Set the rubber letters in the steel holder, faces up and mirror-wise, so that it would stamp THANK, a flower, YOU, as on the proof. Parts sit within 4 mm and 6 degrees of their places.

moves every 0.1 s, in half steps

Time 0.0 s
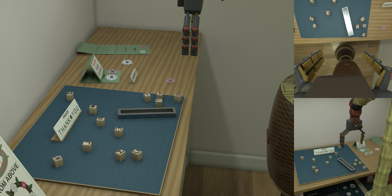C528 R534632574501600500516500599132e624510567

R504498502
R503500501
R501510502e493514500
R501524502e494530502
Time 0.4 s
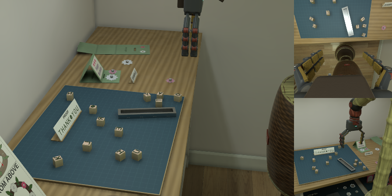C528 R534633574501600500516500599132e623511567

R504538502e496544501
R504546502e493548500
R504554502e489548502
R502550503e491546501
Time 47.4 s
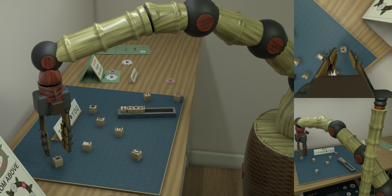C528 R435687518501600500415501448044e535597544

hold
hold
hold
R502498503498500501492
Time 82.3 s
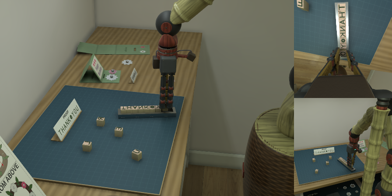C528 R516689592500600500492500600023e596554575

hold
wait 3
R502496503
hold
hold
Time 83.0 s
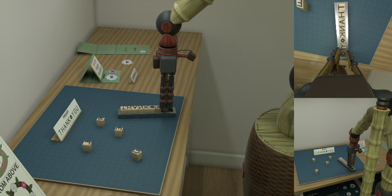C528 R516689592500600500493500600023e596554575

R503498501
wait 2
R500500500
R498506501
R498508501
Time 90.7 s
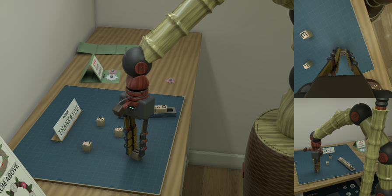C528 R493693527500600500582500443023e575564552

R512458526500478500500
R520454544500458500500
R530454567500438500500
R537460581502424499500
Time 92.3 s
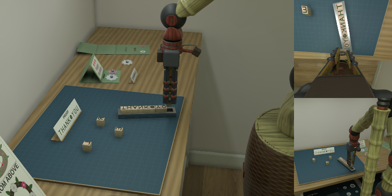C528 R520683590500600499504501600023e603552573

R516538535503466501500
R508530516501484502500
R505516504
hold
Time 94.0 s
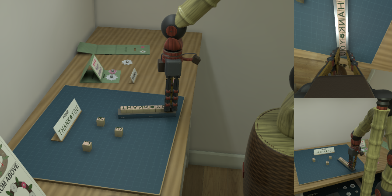C528 R520692593500600500492500600023e597555575

R501510502
R503498501
hold
hold
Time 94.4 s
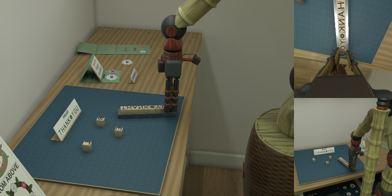C528 R520693593500600500492500600023e597555575

hold
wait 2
R503496501500500500510
R501496502500500500509
hold
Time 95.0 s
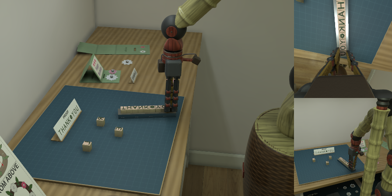C528 R520692593500600500492500600024e597555575

R501498502
hold
hold
R503492501
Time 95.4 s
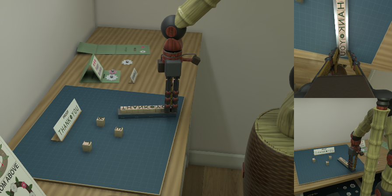C528 R520693593500600500492500600032e597555575

R503484501
R503468501500500500540
R503446501500500500540
R504422499500500500540
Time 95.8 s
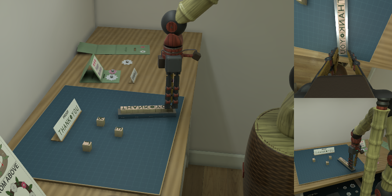C528 R520687593500600500492500600032e601553574

R511402498500500500540
R519398497500500500540
R524406496500500500535
R526426495
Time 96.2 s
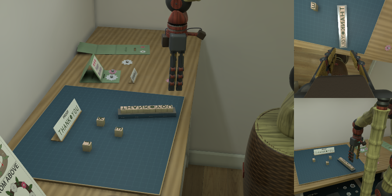C528 R524668592499600500492500600057e613549571

R521452496
R513474498
R507488500
hold
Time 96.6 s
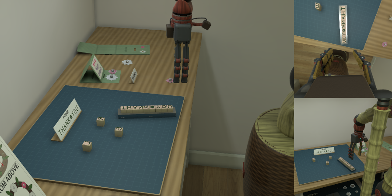C528 R526661591500600500492500600075e618548570

hold
hold
hold
hold
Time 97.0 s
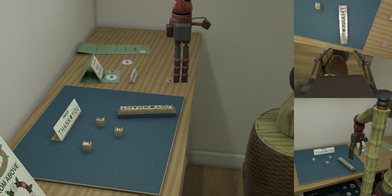C528 R526661591500600500492500600075e618548570

hold
hold
hold
hold
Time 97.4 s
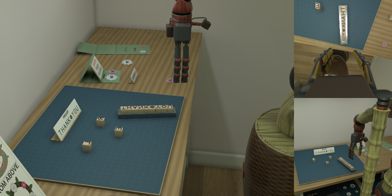C528 R526661591500600500492500600075e618548570

done
